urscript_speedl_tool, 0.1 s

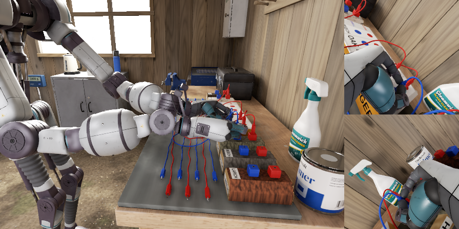R 219 266 632, 82 21 53, 54 0 -84, 0, tips 25 46 134, 28 71 136, 9 56 78. L 231 288 754, 78 33 -52, -55 0 -83, 0, tips 26 -46 134, 27 -71 137, 9 -57 78. Base. Camera 377, 0 33 94, 100 0 0

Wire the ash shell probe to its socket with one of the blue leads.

speedl(in_tool([-0.016, 0.001, 0.007, 0.00, 0.00, 0.00]), a=5) # right
rq_move(255) # right
set_thumb([0.000, 0.000, 0.000]) # right
set_index([0.000, 0.000, 0.000]) # right
set_middle([0.000, 0.000, 0.000]) # right
speedl(in_tool([-0.023, -0.002, 0.010, 0.00, 0.00, 0.00]), a=5) # left
rq_move(255) # left
set_thumb([0.000, 0.000, 0.000]) # left
set_index([0.000, 0.000, 0.000]) # left
set_middle([0.000, 0.000, 0.000]) # left
set_base([0.000, 0.000, 0.00])
